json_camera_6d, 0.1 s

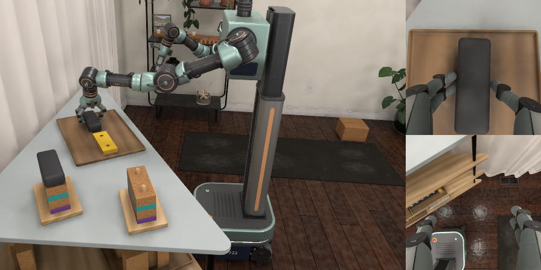R -260 -375 1918, -39 81 44, -1 -49 87, 126, tips 0 -75 146, 12 74 147, -12 74 147. L -508 -76 1539, -21 67 72, 89 -18 43, 57, tips 0 38 145, 12 -37 147, -12 -37 147. Base. Camera 1546, 5 -87 -48
{"right": {"position": [-0.260, -0.375, 1.918], "rotation": [-0.919, -0.339, -0.199, -0.010, -0.486, 0.874], "gripper": 0.126, "thumb": [0.000, -0.075, 0.146], "index": [0.012, 0.074, 0.147], "middle": [-0.012, 0.074, 0.147]}, "left": {"position": [-0.508, -0.076, 1.539], "rotation": [-0.415, -0.723, 0.553, 0.886, -0.183, 0.426], "gripper": 0.057, "thumb": [0.000, 0.038, 0.145], "index": [0.012, -0.037, 0.147], "middle": [-0.012, -0.037, 0.147]}, "base": [0.000, 0.000, 0.000]}

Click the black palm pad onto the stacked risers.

{"right": {"position": [-0.260, -0.375, 1.918], "rotation": [-0.919, -0.340, -0.200, -0.010, -0.486, 0.874], "gripper": 0.126, "thumb": [0.000, -0.075, 0.146], "index": [0.012, 0.074, 0.147], "middle": [-0.012, 0.074, 0.147]}, "left": {"position": [-0.508, -0.075, 1.539], "rotation": [-0.415, -0.723, 0.553, 0.886, -0.183, 0.426], "gripper": 0.037, "thumb": [0.000, 0.000, 0.132], "index": [0.012, -0.008, 0.139], "middle": [-0.012, -0.008, 0.139]}, "base": [0.000, 0.000, 0.000]}
